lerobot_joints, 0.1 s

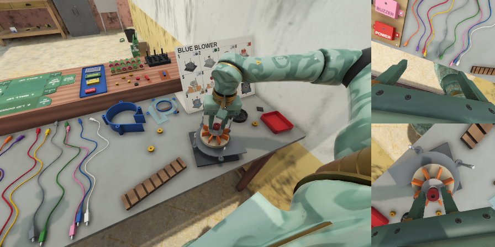R joints 106 72 -104 125 -123 100 -126, 390 -321 134, 0 0 -100, 53 85 0, 34. L joints 109 64 -79 105 154 -139 96, 448 347 292, 0 0 -100, 0 -100 0, 110. Torso joints 309. Base. Head -31 47. Camera 146 -41 524, 58 -35 -73, -51 -86 0
{"right_j1.pos": 106.2, "right_j2.pos": 72.2, "right_j3.pos": -104.3, "right_j4.pos": 125.1, "right_j5.pos": -122.7, "right_j6.pos": 100.0, "right_j7.pos": -126.3, "right_grip.pos": 31, "left_j1.pos": 109.1, "left_j2.pos": 64.2, "left_j3.pos": -79.0, "left_j4.pos": 104.9, "left_j5.pos": 153.9, "left_j6.pos": -139.4, "left_j7.pos": 96.4, "left_grip.pos": 100, "t1.pos": 308.9, "forward.pos": 0.0, "left.pos": 0.0, "turn_left.pos": 0.0, "pan.pos": -31.0, "tilt.pos": 47.0}

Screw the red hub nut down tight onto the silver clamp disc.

{"right_j1.pos": 109.8, "right_j2.pos": 72.0, "right_j3.pos": -108.0, "right_j4.pos": 125.4, "right_j5.pos": -121.5, "right_j6.pos": 98.8, "right_j7.pos": -140.3, "right_grip.pos": 31, "left_j1.pos": 109.4, "left_j2.pos": 64.2, "left_j3.pos": -79.1, "left_j4.pos": 104.9, "left_j5.pos": 154.1, "left_j6.pos": -139.6, "left_j7.pos": 96.6, "left_grip.pos": 100, "t1.pos": 307.9, "forward.pos": 0.0, "left.pos": -0.1, "turn_left.pos": 0.0, "pan.pos": -30.9, "tilt.pos": 47.1}
